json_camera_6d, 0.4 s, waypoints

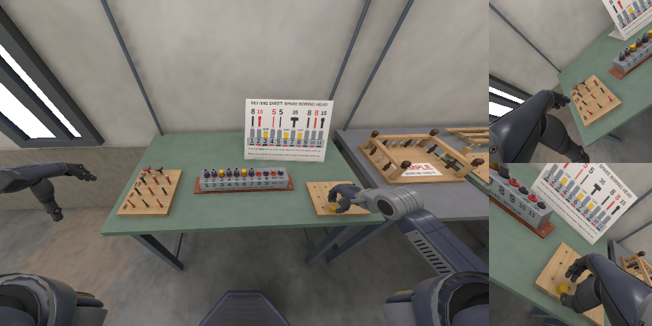R 346 160 620, -1 70 72, -5 -72 70, 29, tips 15 25 125, 24 70 126, 6 69 125, -10 40 66, -22 39 59. L -439 83 423, 0 70 72, 0 72 -70, 96, tips 15 12 123, 21 -106 124, 4 -106 125, -13 -107 122, -28 -104 102. Base. Head 0 46. Camera 616, 0 -70 -72
{"right": {"position": [0.346, 0.160, 0.620], "rotation": [-0.999, 0.028, -0.042, -0.049, -0.716, 0.696], "gripper": 0.029, "thumb": [0.015, 0.025, 0.125], "index": [0.024, 0.070, 0.126], "middle": [0.006, 0.069, 0.125], "ring": [-0.010, 0.040, 0.066], "little": [-0.022, 0.039, 0.059]}, "left": {"position": [-0.439, 0.083, 0.423], "rotation": [1.000, -0.002, 0.002, 0.003, 0.716, -0.699], "gripper": 0.096, "thumb": [0.015, 0.012, 0.123], "index": [0.021, -0.106, 0.124], "middle": [0.004, -0.106, 0.125], "ring": [-0.013, -0.107, 0.122], "little": [-0.028, -0.104, 0.102]}, "base": [0.000, 0.000, 0.000], "head": [-0.003, 0.798]}

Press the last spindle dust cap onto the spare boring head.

{"right": {"position": [0.346, 0.172, 0.632], "rotation": [-0.999, 0.029, -0.041, -0.049, -0.717, 0.696], "gripper": 0.014, "thumb": [0.015, 0.033, 0.125], "index": [0.024, 0.061, 0.126], "middle": [0.006, 0.061, 0.125], "ring": [-0.010, 0.040, 0.066], "little": [-0.021, 0.039, 0.060]}, "left": {"position": [-0.438, 0.083, 0.423], "rotation": [1.000, -0.002, 0.003, 0.003, 0.715, -0.699], "gripper": 0.096, "thumb": [0.015, 0.012, 0.123], "index": [0.021, -0.106, 0.124], "middle": [0.004, -0.106, 0.125], "ring": [-0.013, -0.107, 0.122], "little": [-0.028, -0.104, 0.102]}, "base": [0.000, 0.000, 0.000], "head": [-0.004, 0.799]}
